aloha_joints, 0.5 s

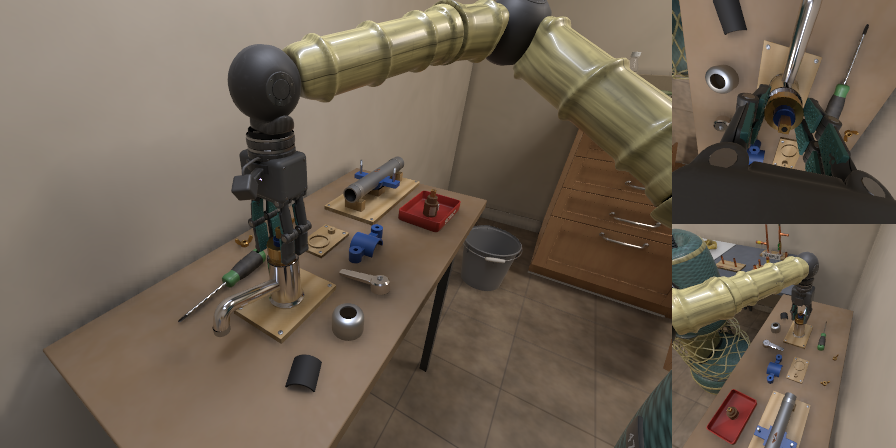R joints 121 29 72 106 -65 -81 -17, 666 -1 910, 0 -1 -100, 100 -3 0, 45. Torso joints 417. Camera 351 297 1199, 49 -70 -52, -82 -58 0
[2.115, 0.500, 1.257, 1.855, -1.130, -1.420, -0.295, 0.40, 0.417]

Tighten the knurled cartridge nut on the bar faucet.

[2.232, 0.458, 1.108, 1.858, -1.041, -1.310, 0.712, 0.31, 0.417]
